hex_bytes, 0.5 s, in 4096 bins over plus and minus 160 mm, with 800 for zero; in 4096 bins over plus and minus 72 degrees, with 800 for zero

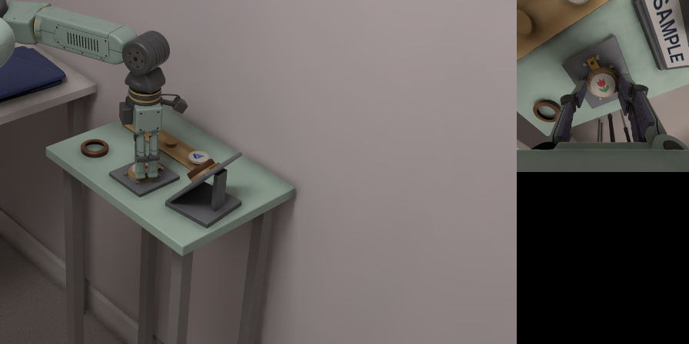R -139 966 1480, 0 100 0, 33 0 -94, 53. Camera 1008, 6 55 84, 99 -10 0

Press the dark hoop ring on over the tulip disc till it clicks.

8008008008008008005F3
